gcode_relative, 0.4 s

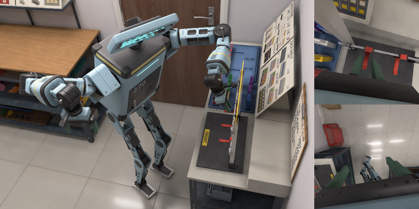R 220 -508 435, 0 -1 -100, -82 -57 1, 110. L 522 196 159, 40 19 -90, 43 -90 0, 26. Base. Camera 1125 -913 1448, -52 49 -70, 75 65 -10

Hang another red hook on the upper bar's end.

T2 G91 G1 X-45.8 Y-2.2 Z17.9
